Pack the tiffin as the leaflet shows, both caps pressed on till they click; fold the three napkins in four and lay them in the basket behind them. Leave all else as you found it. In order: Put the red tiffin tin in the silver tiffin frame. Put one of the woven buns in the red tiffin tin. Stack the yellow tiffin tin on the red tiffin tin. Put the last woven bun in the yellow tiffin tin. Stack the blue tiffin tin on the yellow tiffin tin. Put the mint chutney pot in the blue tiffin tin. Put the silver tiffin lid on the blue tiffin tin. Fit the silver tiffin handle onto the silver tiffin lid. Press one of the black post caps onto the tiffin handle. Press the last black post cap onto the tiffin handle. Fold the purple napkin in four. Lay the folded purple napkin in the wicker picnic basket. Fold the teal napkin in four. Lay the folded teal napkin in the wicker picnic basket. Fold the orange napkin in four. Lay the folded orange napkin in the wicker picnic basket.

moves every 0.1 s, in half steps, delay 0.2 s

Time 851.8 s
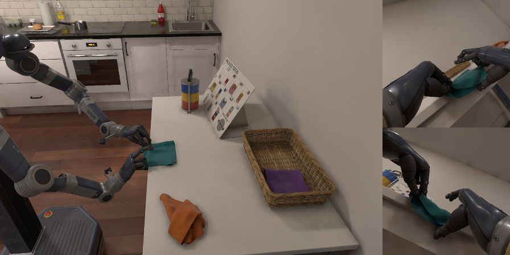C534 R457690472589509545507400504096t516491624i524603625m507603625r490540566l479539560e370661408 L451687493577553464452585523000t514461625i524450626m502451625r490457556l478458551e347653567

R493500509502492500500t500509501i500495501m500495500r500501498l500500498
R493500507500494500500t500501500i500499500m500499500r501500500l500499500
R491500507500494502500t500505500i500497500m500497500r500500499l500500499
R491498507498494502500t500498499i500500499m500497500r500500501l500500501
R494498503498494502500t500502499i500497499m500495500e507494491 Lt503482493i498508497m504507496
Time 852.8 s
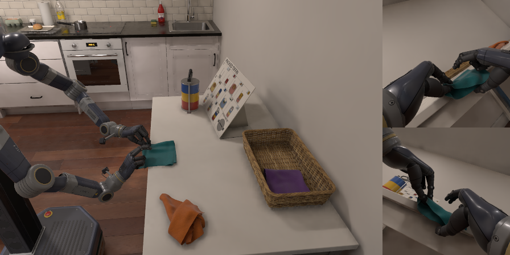C534 R454691476583512554510401506077t515502624i524594625m506592625r490540566l478539559e372659406 L451687493577553464452585523000t516461625i525450625m507449626r490457556l478458551e348653567

R498492502495496506500t500504500i500495500m500495500r500500501 Lt502479492
R498492502493494507500t500502500m500495500r500500501l500500501
R498490502493496509500t500503500i500495500m500495500 Lt501478492i496510496m498511494
R498488500493498511500t500503500i500495500m500495500
R498486498491496511500t500503500i500495500m500495500 Lt501477491i496511496
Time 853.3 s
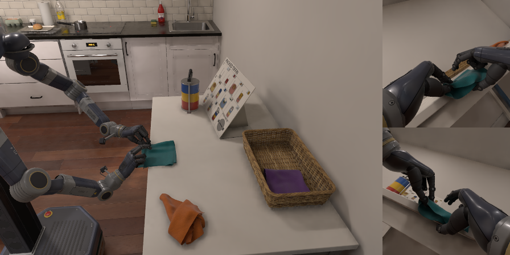C534 R453690477580518557515402511065t515508625i524588625m506587625r490540566l479539559e371658400 L451687493577553464452585523000t516461625i525450626m508449626r490457556l478458551e347653567

R500486496491498513500t500504500i500495500m500495500 Lm499512494
R500486496491500513500i500495500m500495500
R501486494491500511500t500504500i500496500m500497500 Lt502476491i495510496
R501488490491500511500t500504500i500497500m500497500 Lt502476490
R501490490493500509500t500501500i500499500
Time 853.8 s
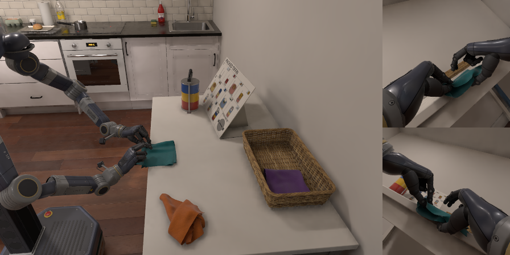C534 R454687477576532556526405519052t515512625i524580625m506579625r490540567l479539560e369656390 L451687493577553464452585523000t515461625i526451625m504450626r490457556l478458551e348653567

R499490490493502507500t500506499i500496499m500496499r500500498l500500499 Li496511495
R499492490493502507500t500502500i500498500m500499500r500500499l501500500
R499492492495500508500t500506499i500497500m500497499l500500499 Lt503475490
R499494494498500504500t499500500i500500501m500501500r500500501l500500501
R500496496t500499500
